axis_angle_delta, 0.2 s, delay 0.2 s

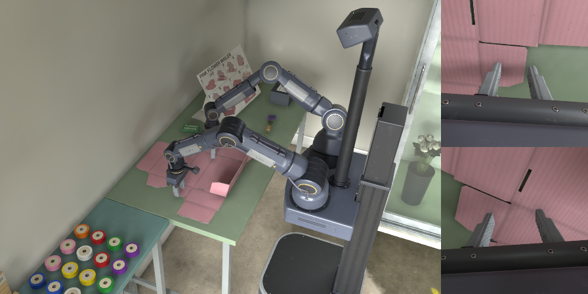R 579 -65 25, -1 3 -100, -51 86 3, 62. L 600 232 22, -1 -8 -100, 1 100 -8, 40. Base. Camera -135 1530 1408, 31 -73 -61, -92 -39 1

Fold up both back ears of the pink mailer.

right position: 1.3 -3.6 -0.1; rotation: 0.05 0.03 -1.00 16.1; gripper: 4.8
left position: 1.0 0.2 -0.1; rotation: 0.70 -0.72 0.01 0.8
